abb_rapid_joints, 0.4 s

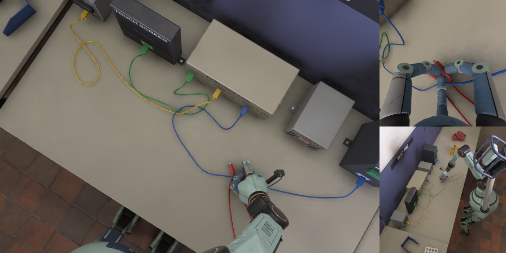R joints 32 43 108 70 37 41, 478 -165 19, 38 37 -85, -60 -60 -53, 10, tips 0 -12 130, 13 6 132, -12 4 132. Torso joints 290. Base. Camera 391 -10 1184, 10 6 -99, 54 -84 0
MoveAbsJ [32.1,42.9,107.8,70.0,37.1,41.0], vmax, fine, tool0;
g_MoveTo 9.6;
Set_thumb [0.0,-11.9,129.6];
Set_index [12.7,5.6,132.0];
Set_middle [-11.9,4.3,132.3];
Set_torso [289.8];
Set_base [0.0,0.0,0.0];

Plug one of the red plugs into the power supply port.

MoveAbsJ [32.4,38.3,108.8,65.6,38.6,46.3], vmax, fine, tool0;
g_MoveTo 0.0;
Set_thumb [0.0,-10.9,129.1];
Set_index [5.8,3.0,128.0];
Set_middle [-3.9,2.3,128.3];
Set_base [0.1,0.0,0.0];
